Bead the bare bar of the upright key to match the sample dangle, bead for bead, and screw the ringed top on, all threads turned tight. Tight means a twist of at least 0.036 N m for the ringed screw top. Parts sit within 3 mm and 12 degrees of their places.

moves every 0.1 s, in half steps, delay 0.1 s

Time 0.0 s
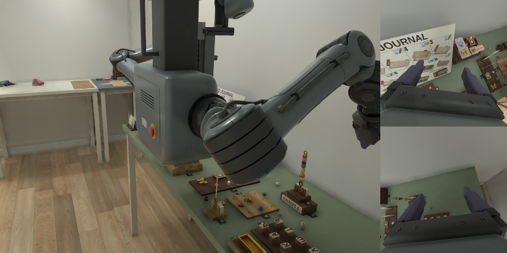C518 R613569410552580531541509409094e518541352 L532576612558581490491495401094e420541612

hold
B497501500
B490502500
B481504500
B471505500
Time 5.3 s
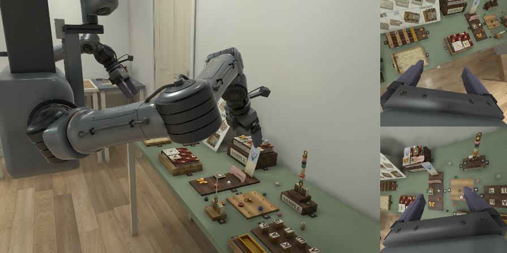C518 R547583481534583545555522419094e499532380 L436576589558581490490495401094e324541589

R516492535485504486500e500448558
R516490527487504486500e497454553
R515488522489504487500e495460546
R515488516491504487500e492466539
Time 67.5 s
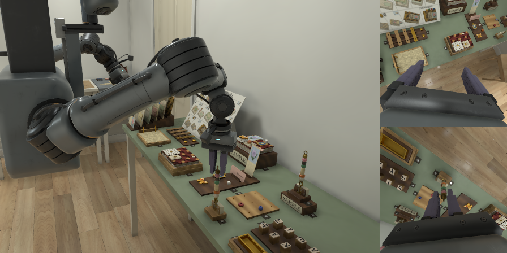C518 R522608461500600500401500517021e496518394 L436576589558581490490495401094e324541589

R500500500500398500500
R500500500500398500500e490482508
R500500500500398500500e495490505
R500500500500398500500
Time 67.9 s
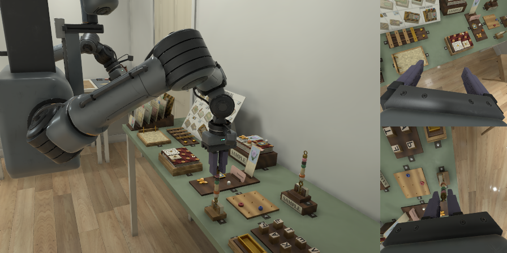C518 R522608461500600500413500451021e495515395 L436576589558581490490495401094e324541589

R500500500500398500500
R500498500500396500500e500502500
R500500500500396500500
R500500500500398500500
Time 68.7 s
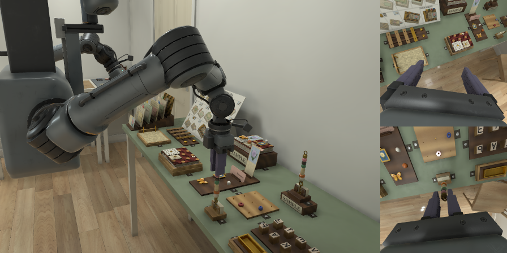C518 R522608461500600500558500418021e494514395 L436576589558581490490495401094e324541589

R500500500500398500500
R500500498500398500500
R502498500500396500500e502502499
R500500500500396500500
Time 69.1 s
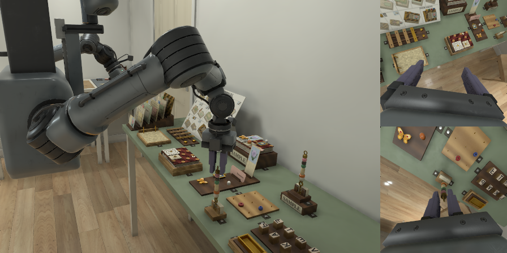C518 R522607461500600500596500473021e495514395 L436576589558581490490495401094e324541589

R500500500500398500500
R500500500500400500500e500504498
R500500500500408500500
R500500500500424500500
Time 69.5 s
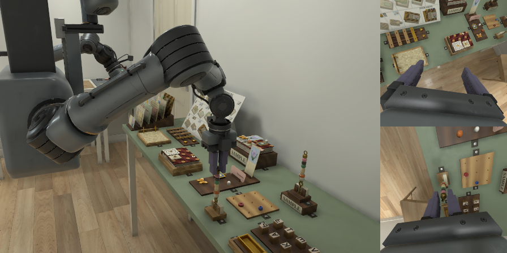C518 R522608461500600500583500556021e495515394 L436576589558581490490495401094e324541589

R500498500500454500500
hold
hold
hold
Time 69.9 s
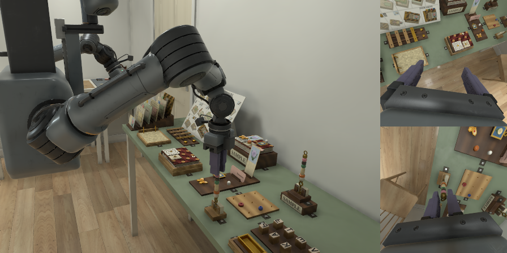C518 R522607461500600500564500577021e494514395 L436576589558581490490495401094e324541589

R500500500500500500486
hold
hold
hold
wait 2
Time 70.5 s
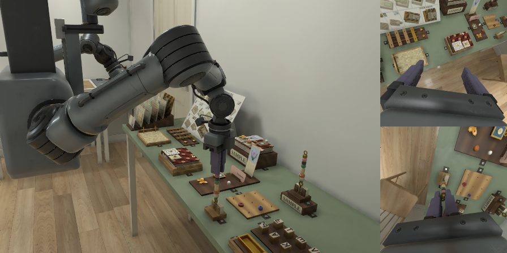C518 R522607461500600500564500577013e494514395 L436576589558581490490495401094e324541589

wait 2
R500500500500518500500
R500500500500550500500
R500500500500576500500
R500500500500592500500
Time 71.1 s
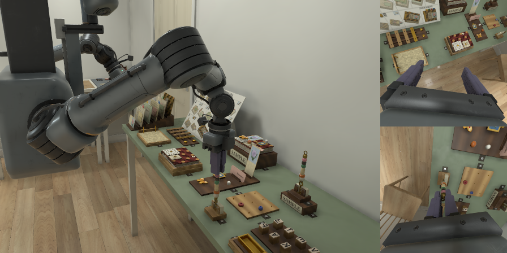C518 R522607461500600500576500565013e495515394 L436576589558581490490495401094e324541589

R500502500500600500500
R500502500500602500500
R500502500500602500500e507512496
R500502500500602500500
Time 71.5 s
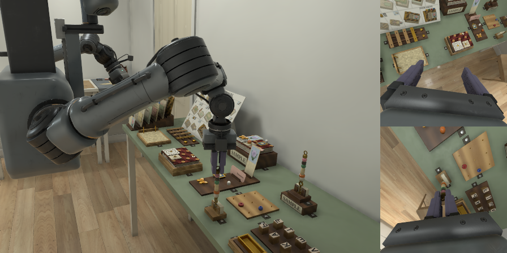C518 R522607461500600500600500496013e497519393 L436576589558581490490495401094e324541589

R500502500500602500500e498498500
R500502500500602500500e496492501
R498502500500604500500
R500502502500604500500e505508497
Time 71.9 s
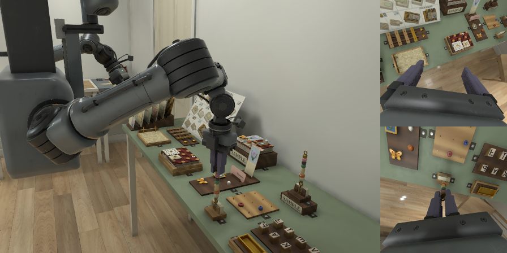C518 R522607461500600500568500427013e497520393 L436576589558581490490495401094e324541589

R500502502500602500500e498494501
R500502500500602500500
R500502500500602500500e503506497
R500502500500602500500e498496501
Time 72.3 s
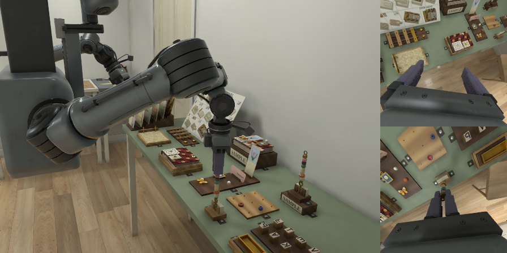C518 R522607461500600500487500401013e498521393 L436576589558581490490495401094e324541589

R500502500500602500500e496494501
R498502500500604500500
R500502500500604500500e502504499
R500502500500602500500e497492503
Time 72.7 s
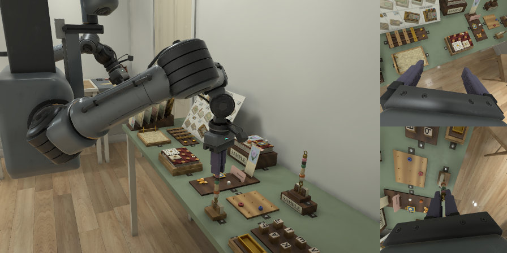C518 R522607461500600500427500432013e498520393 L436576589558581490490495401094e324541589

R500502500500602500500
R500502500500602500500
R500502500500602500500e500498502
R500502500500604500500e495488505
